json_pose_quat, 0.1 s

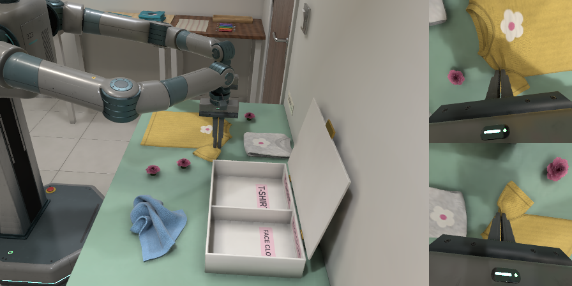R 751 -113 15, 0 0 -100, -100 0 0, 4. L 752 116 15, 0 0 -100, -100 0 0, 5. Base. Camera 762 -1222 723, -2 84 -54, 100 4 4
{"right": {"position": [0.751, -0.113, 0.015], "rotation": [0.000, -0.706, 0.708, 0.000], "gripper": 0.004}, "left": {"position": [0.752, 0.116, 0.015], "rotation": [0.001, 0.709, -0.706, -0.001], "gripper": 0.005}, "base": [0.000, 0.000, 0.000]}

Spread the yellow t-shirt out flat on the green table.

{"right": {"position": [0.752, -0.113, 0.039], "gripper": 0.005}, "left": {"position": [0.752, 0.118, 0.039], "rotation": [-0.001, 0.707, -0.707, -0.002], "gripper": 0.006}}
